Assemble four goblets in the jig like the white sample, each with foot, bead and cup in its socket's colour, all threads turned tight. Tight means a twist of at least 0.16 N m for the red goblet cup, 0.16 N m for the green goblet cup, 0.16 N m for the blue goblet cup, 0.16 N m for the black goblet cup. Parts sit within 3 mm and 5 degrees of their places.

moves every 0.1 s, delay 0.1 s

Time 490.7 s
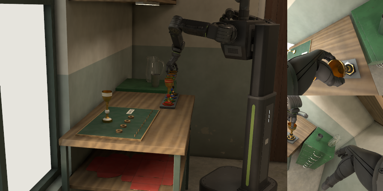C513 R638554967500600500410500543081t513490603i518589604m503590605r489590602l476588586e730532946 L556615908533594507592466521049t514491605i520429606m505429605r492467552l482467547e555528844

L502500500501580499500t498496500i499504500m500505500r500500498e489500480
L502500500501580499500i499503500r500499499l500499499
L502500499501580499500t499493499i499504499m501506499
L502500499501580499500t499488499i500506500m501507499r499499499l500499499
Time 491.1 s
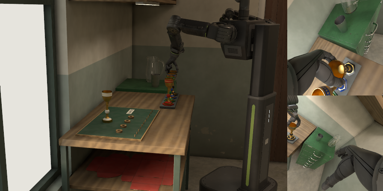C513 R638554967500600500410500543081t513490603i518589604m503590605r489590602l476588586e730532946 L556615908527594478575465444051t513492605i520429606m505429606r492467550l482467545e551527838

L502499498501580500500t499487499i500507500m500508499e492520487
L502499498501580500500t499489499i500506500m500507499r500499498l500499499
L502499497500580499500t499492499i499505499m500506499l500499499
L502500497500581499500t499493499i499504499m501505499r500499499e501527505
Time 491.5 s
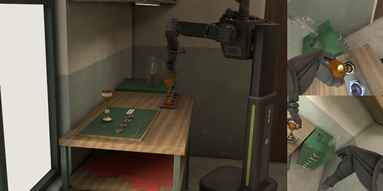C513 R638554967500600500410500544081t513490603i518589604m503590605r489590602l476588586e730532946 L556615907500594465504465406050t513492605i521430606m505429605r492465548l482465544e548533833

L502500497499581499500t499495500i499503500
L502499497500581499500t498496500m500504500r500500501l500501501
L502499497500581499500t498497500i500502500m500503500r500500502e510517518
L501499496500581499500t498495500i500503500m500504500l501501502e512508524
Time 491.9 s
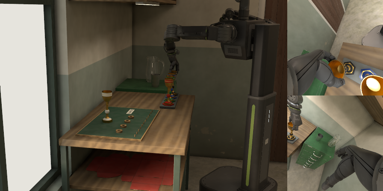C513 R638554967500600500410500544081t513490603i518589604m503590605r489590602l476588586e730532946 L556615907474594477431465437051t513493605i520429605m505429605r492465548l482465543e549541835

L501500496500577500500t499495500e514493528
L500499497500557500500t500498500i500501500m500501500r500500499l500500499e512489524
L500499498500531500500t500501500i500499500m500499500
L500499499500491500500t500502500i500498500m500498500
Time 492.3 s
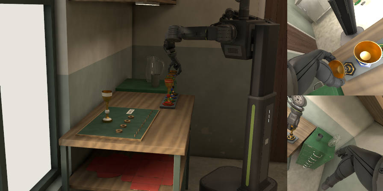C513 R638554967500600500410500543081t513490603i518589604m503590605r489590602l476588586e730532946 L556615907466594501406466502051t512493605i520429605m505429605r492465550l482466545e552541841

L500499500500457501500t500502500i500498500m500498500
L499499501500434501500t500503500i500497500m500497500e492491488
L499499501500424500500t500505500i499495500m500495500r500500501l500500501
L499499501500420500500r500502502l501502502e494480488
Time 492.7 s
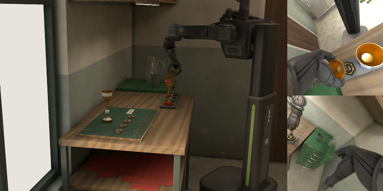C513 R638554967500600500410500543081t513490603i518589604m503590605r489590602l476588586e730532946 L555615907466594494408465484057t513495605i521427605m505426605r492465548l482466543e552539840

L499499501501419499500r500501505l501501504
L499499500501419500500i500499500
L499499499502419500500r500500503l500500502e498482493
L499499499502419500500r500500502l500500501e498489493
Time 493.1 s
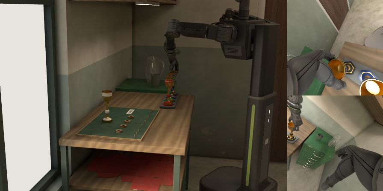C513 R638554967500600500410500543081t513490603i518589604m503590605r489590602l476588586e730532946 L555615907482593469453464419065t513499605i520422605m505422605r492466553l482467547e550532837

L499499499502419500500r500500502l500500501e498498495
L498499499502419500500l500500501
L498499499501419500500l500500501
L498499498501419500500l500500501e508493514
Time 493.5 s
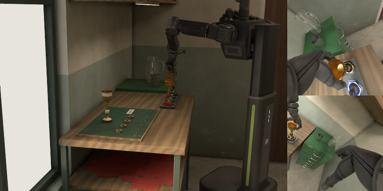C513 R638554967500600500410500543081t513490603i518589604m503590605r489590602l476588586e730532946 L556615907512594467533465412065t513500605i520422605m505422605r492466555l482467548e549529835

L499499498501419501500l500500501
L499499497501419501500e512496521
L499499496500418501500t500498500i500503500m500503500
L500499496500418501500t500495500i500505500m500505500
